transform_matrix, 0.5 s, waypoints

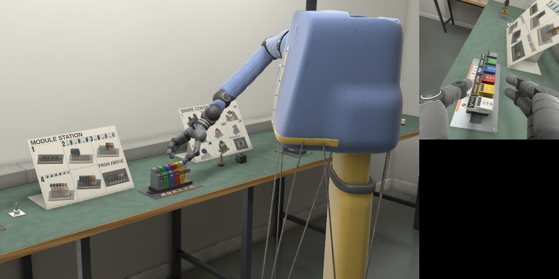R 569 -334 140, 56 50 -66, 75 -65 14, 67, tips 0 -45 177, 15 44 178, -15 45 178. Base. Camera 332 2079 853, 4 -97 -25, -100 -4 1
matrix: 0.363 0.747 0.557 0.569 0.573 -0.650 0.499 -0.334 0.735 0.138 -0.664 0.140; gripper: 0.067; thumb: 0.000 -0.045 0.177; index: 0.015 0.044 0.178; middle: -0.015 0.045 0.178
base: 0.000 0.000 0.000

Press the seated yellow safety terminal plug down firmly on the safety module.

matrix: 0.308 0.780 0.544 0.573 0.672 -0.584 0.456 -0.340 0.674 0.225 -0.704 0.148; gripper: 0.053; thumb: 0.000 -0.042 0.177; index: 0.015 0.041 0.178; middle: -0.015 0.040 0.178
